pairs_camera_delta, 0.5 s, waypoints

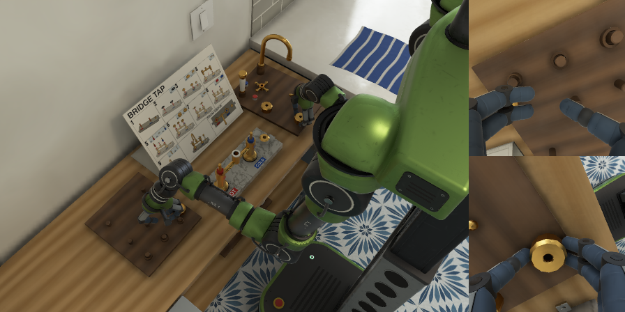R 249 -147 1588, 0 56 83, 43 75 -51, 38, tips 0 -28 145, 12 27 147, -12 27 147. L -225 200 1319, 0 56 83, -92 33 -23, 28, tips 0 23 129, 12 -22 130, -12 -22 131. Base. Camera 1262, 0 -56 -83

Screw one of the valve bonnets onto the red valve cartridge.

R: position x=-39 y=+14 z=-78 rotation rx=+0.0 ry=-5.9 rz=-8.0 grip=-15 thumb thumb_x=+0 thumb_y=+14 thumb_z=-4 index index_x=+0 index_y=-13 index_z=-3 middle middle_x=+0 middle_y=-12 middle_z=-3 | L: position x=+0 y=+0 z=+0 grip=+1 thumb thumb_x=+0 thumb_y=-1 thumb_z=+0 index index_x=+0 index_y=+1 index_z=+0 middle middle_x=+0 middle_y=+0 middle_z=+0 | base forward=+0 left=+0 turn_left=+0.0
